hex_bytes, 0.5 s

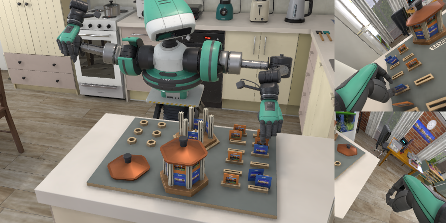R -403 431 1300, 0 100 0, -38 0 -92, 0, tips 13 40 123, 18 50 125, 6 44 68, -10 41 60, -22 40 55. L 316 630 960, -2 100 -10, 17 10 98, 4, tips 15 -33 124, 16 -60 125, 7 -44 74, -10 -40 66, -22 -39 60. Base. Camera 718, -1 47 88, 100 3 0

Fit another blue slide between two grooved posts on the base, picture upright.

800800800800800800FFF80080080080080080080080080080080080080080080080880F8E480380582AFFF8007D57FF801833800800800800800800800800800800800800800
